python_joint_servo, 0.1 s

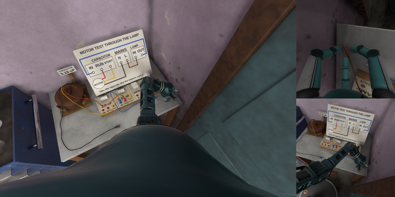R joints -6 27 57 -65 -81 -78, 569 -108 43, 19 -38 -90, -8 91 -40, 32, tips 0 -25 152, 21 12 152, -21 12 152. Torso joints 741. Camera 96 5 818, 49 4 -87, 8 -100 0
arm.servo_j([-0.102, 0.466, 0.998, -1.134, -1.417, -1.362])
arm.gripper.move(0.032)
arm.move_thumb(0.000, -0.025, 0.152)
arm.move_index(0.021, 0.012, 0.152)
arm.move_middle(-0.021, 0.012, 0.152)
torso.move(0.741)

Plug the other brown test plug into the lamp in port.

arm.servo_j([-0.081, 0.618, 0.714, -1.113, -1.429, -1.248])
arm.move_thumb(0.000, -0.024, 0.152)
